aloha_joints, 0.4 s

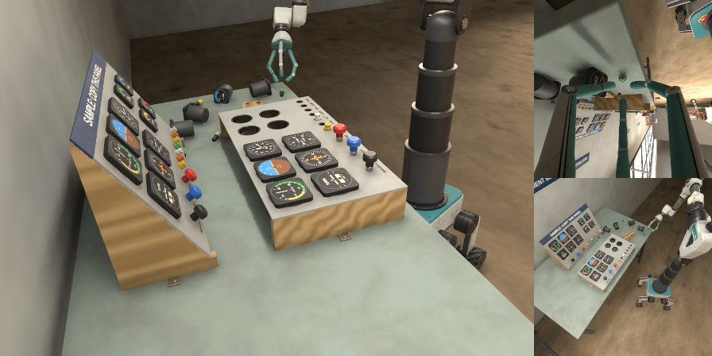R joints 56 101 -135 97 31 46 -50, 247 -508 855, 57 55 -61, -39 83 39, 33, tips 0 -23 200, 20 11 200, -20 12 199. Torso joints 476. Base. Camera 1319 670 1392, -53 -66 -53, -74 66 -8
[0.976, 1.757, -2.362, 1.689, 0.544, 0.798, -0.864, 0.19, 0.000, -0.023, 0.200, 0.020, 0.011, 0.200, -0.020, 0.012, 0.199, 0.476, 0.000, 0.000, 0.000]

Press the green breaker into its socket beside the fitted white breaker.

[1.151, 1.878, -2.411, 1.715, 0.310, 0.766, -0.678, 0.19, 0.000, -0.023, 0.200, 0.020, 0.011, 0.199, -0.020, 0.012, 0.199, 0.446, 0.000, 0.000, 0.000]
